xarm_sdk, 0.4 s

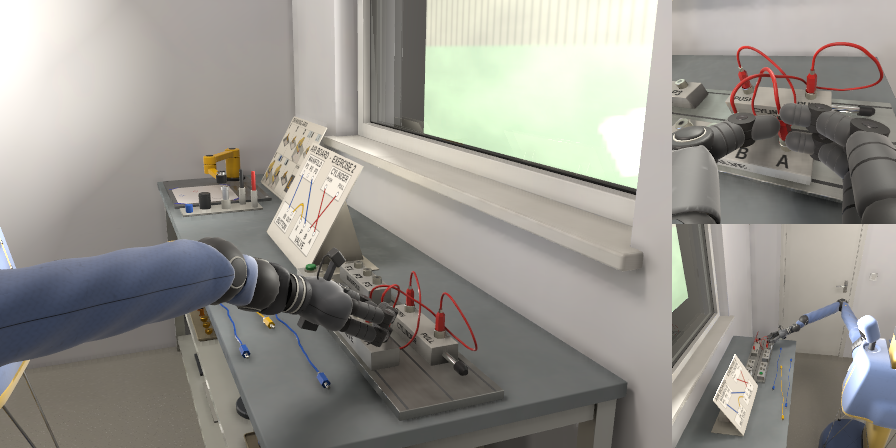R 834 -301 97, 83 38 -42, 34 -93 -16, 2, tips 0 -16 161, 15 5 161, -15 13 160. Base. Camera 573 -1284 538, 18 95 -27, 98 -19 -1
arm.set_servo_cartesian([834.5, -301.5, 97.3, -159.4, -63.4, 1.7])
arm.set_gripper_position(12)
arm.move_thumb(0.0, -15.7, 161.2)
arm.move_index(15.2, 5.2, 160.9)
arm.move_middle(-15.2, 12.7, 160.4)
base.move(0.0, 0.0, 0.0)

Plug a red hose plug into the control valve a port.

arm.set_servo_cartesian([834.8, -302.1, 83.1, -159.9, -63.3, 2.1])
arm.set_gripper_position(0)
arm.move_thumb(0.0, 7.3, 145.0)
arm.move_index(15.2, -11.7, 149.9)
arm.move_middle(-15.2, -5.2, 150.6)
base.move(-0.1, -0.1, 0.0)
